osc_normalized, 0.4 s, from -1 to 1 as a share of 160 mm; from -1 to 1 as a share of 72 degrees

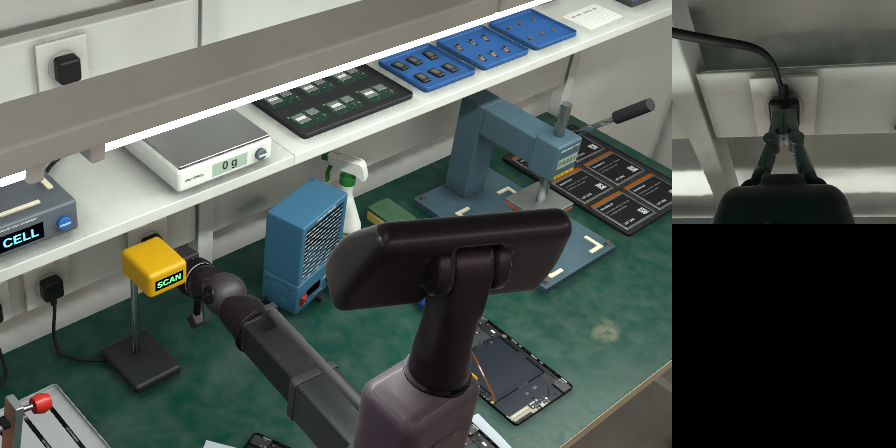R 120 919 146, 0 97 -23, -100 0 -1, 0. Camera -630 -229 1260, 58 56 -60, 74 -66 10

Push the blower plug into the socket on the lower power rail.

[0.001, 0.054, 0.010, -0.004, 0.005, 0.001, 0.99]
